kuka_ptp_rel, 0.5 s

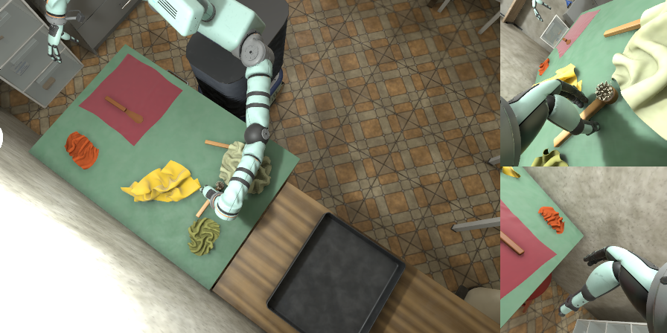R joints 113 107 -58 112 -114 92 -171, 566 -353 174, 0 1 -100, 100 1 0, 81, tips 13 -10 103, 18 89 104, 3 90 105. L joints 91 57 -15 38 141 -143 -32, 680 383 13, 0 0 -100, -1 100 0, 39, tips 12 -13 105, 18 -65 105, 3 -65 106. Torso joints 36. Base. Camera 755 624 1245, -19 -15 -97, -58 82 -1

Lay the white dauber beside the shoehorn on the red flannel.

L: GRIP(18.3)
L: SET_thumb({thumb_x 0.1, thumb_y -8.4, thumb_z 0.1})
L: SET_index({index_x 0.0, index_y 7.9, index_z 0.0})
L: SET_middle({middle_x 0.0, middle_y 9.3, middle_z 0.1})
